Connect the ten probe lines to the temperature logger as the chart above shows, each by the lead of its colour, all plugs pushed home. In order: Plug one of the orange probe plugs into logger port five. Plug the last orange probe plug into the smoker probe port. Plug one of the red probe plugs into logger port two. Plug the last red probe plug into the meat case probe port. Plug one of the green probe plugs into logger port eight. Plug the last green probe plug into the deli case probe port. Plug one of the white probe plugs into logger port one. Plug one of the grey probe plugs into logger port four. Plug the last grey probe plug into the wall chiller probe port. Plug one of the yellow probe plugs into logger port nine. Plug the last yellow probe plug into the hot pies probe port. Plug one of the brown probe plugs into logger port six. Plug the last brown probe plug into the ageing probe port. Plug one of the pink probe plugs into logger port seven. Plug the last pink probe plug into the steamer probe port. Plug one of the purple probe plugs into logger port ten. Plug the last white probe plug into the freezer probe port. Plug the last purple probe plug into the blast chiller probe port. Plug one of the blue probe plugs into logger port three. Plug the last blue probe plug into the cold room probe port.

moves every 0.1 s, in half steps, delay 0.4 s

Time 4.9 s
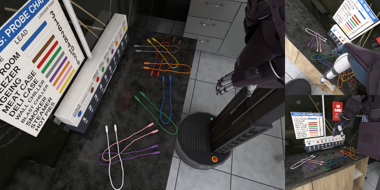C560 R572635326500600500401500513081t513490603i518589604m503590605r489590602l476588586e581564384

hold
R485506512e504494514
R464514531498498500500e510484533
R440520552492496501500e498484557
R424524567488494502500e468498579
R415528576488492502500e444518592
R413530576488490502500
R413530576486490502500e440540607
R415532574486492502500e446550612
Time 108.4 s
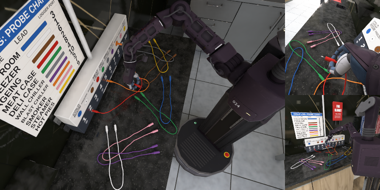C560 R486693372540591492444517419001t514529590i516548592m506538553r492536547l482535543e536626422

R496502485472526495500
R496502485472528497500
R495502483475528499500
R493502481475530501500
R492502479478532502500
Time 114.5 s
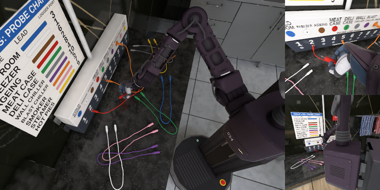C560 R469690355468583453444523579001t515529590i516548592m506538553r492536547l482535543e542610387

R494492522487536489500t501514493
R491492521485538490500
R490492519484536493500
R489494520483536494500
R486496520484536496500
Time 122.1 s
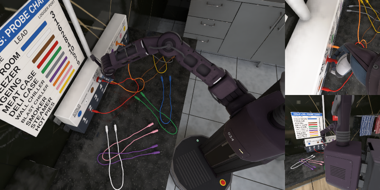C560 R437691380436572473535559573000t510531589i515548592m506538553r492536547l482535543e520624374

R499500494t506507497i502492494m500499504r500500502l501499503
R499500494t504495502i499504499m500500506r500499503l501498506
R500500493t504491501i499509500m500498507r500499505
Rt503490501i499509500m500499506r500499504
R504496495t501493501i499507501l500500502
R515486503t500498500i500502500r500500504
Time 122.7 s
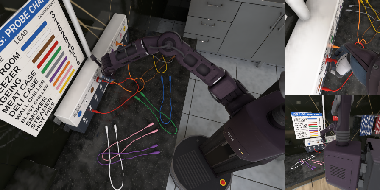C560 R437691380436572473536559573000t511531589i516549591m506537555r492536549l482534544e520623374

R531472505i500499500m499501502r500500503
R556458500
R577452490e561440525
R585454479m500500499
R580462470
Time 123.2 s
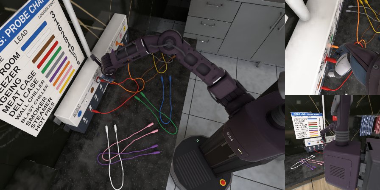C560 R439690379436572473535559573014t515521590i514559591m506536562r492534555l482533550e521622375

R567474468
R552482475
R531490485
hold
hold
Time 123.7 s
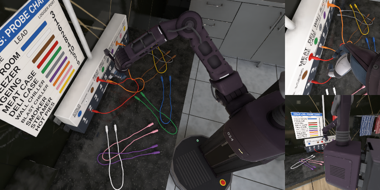C560 R457679376436572473535559573013t515521590i514557591m505537562r492534556l482533550e536608380

hold
hold
hold
B502502501
B507507504
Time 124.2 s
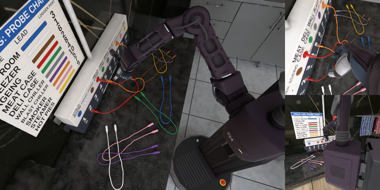C560 R462678374436572473535559573013t515521590i514557591m505537562r492534556l482533550e541604380

B515514509
B523522513
B531530517
B537537521
B542542525
B546545527
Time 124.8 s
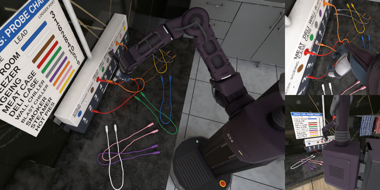C560 R460678369436572472535559573013t515521590i514557591m505537562r492534556l482533550e539604376

B549548528
B550549529
R502500499 B550550529
B549549528
B546546527
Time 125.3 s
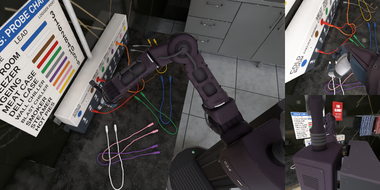C560 R446678331439572467529559576013t515521590i514557591m505537562r492534556l482533550e524604345

B543542525
B537536522
B530529517
B523523513
B516515509
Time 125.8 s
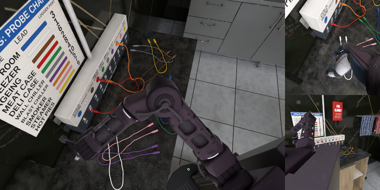C560 R431678281442572462521559578013t515521590i514557591m505537562r492534556l482533550e508604302

B508508505
hold
hold
hold
hold
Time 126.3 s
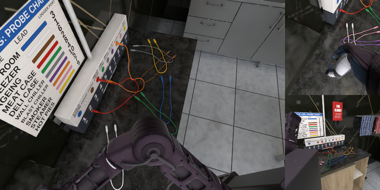C560 R425678251445572458517559579013t515521590i514557591m505537562r492534556l482533550e501604278

hold
hold
hold
hold
R517506522
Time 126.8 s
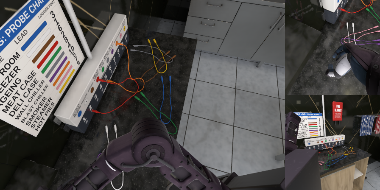C560 R425678251445572458516559579013t515521590i514557591m505537562r492534556l482533550e500604276

R534512547502502499500
R549518572508508498500
R556522584512512497500
R559524587515514496500
R559524587515516494500e532482510
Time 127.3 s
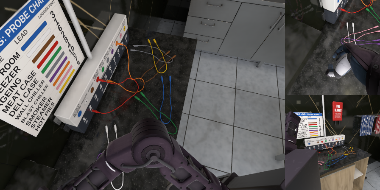C560 R426678252445572458516559579013t515521590i514557591m505537562r492534556l482533550e501604277

R559526587515516494500e525476491
R559526587515516494500e513468465
R560526589517516493500e500466448
R557522588514516492500e486474442
R558524592514516492500e478488452
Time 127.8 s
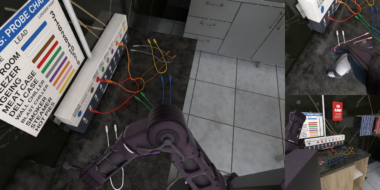C560 R439684273443577470526551582013t515521590i514557591m505537562r492534556l482533550e510601284

R558524592514516492500e475500470
R558526590514516490500e469510479
R558526590514516490500e455520473
R559526587514516492500e439532461
R561524585514516492500e432544463
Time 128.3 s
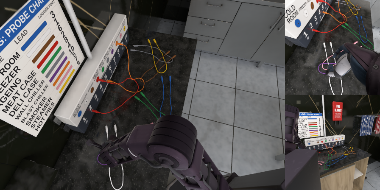C560 R454691297445583487539539583013t515521590i514557591m505537562r492534556l482533550e511594273

R561524587514516490500e438552484
R560524589514516490500e451556509
R560524591512516490500e464556529
R560524589512516491500
R560524589512516490500
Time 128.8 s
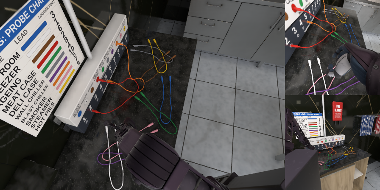C560 R469698320451587504553526581013t515521590i514557591m505537562r492534556l482533550e499600265

R559526587511518489500
R557526586511516489500
R557528586511516489500e504558559
R553526579510514491500
R545526566508510492500
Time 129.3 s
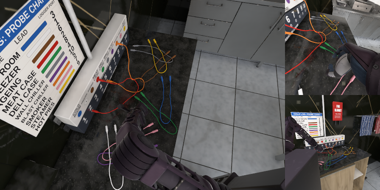C560 R484704345460590519565513575013t515521590i514557591m505537562r492534556l482533550e490613273

R534528549505506495500
R523530531
R512520515
hold
hold
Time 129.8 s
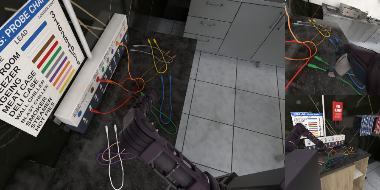C560 R497711366471591531574501567013t515521590i514557591m505537562r492534556l482533550e493626287

hold
hold
hold
hold
hold
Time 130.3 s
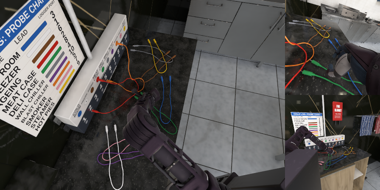C560 R501715371472591532575500566013t515521590i514557591m505537562r492534556l482533550e494631292

R497500497
hold
R499500496
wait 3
R474508503500494500500
R445520511500486500500
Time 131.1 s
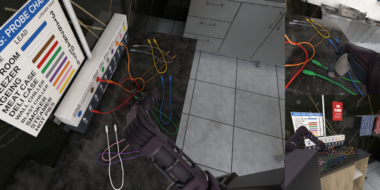C560 R500716371472591532575500566013t515521590i514557591m505537562r492534556l482533550e494631292

R426532516500480500500
R428542518501478502500
R451552511501484502500
R480556501501492502500
R495546497
R501532498
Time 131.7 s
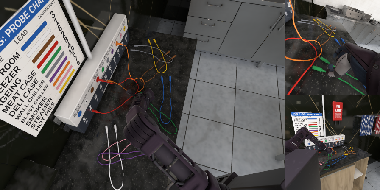C560 R491719373470591529570500572013t515521590i514557591m505537562r492534556l482533550e494634294

R501516498
hold
Rt499500501
hold
Ri499501501
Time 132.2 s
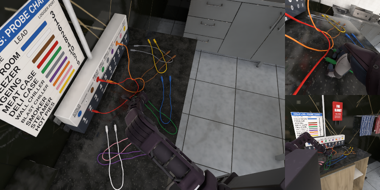C560 R484731375467591527564501577013t515521590i514557591m505537562r492534556l482533550e494645296

hold
hold
Rt499505501i500496501
hold
Rt500504500
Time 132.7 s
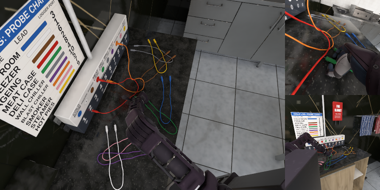C560 R484732375467590527564500577013t515522590i515557591m505537562r492534556l482533550e494646297

Ri501495500
Rt499502500
Rt499497500i500496500
Rt499502499i500497499
Rt501512495i502489494m500500498r500500498l500500498
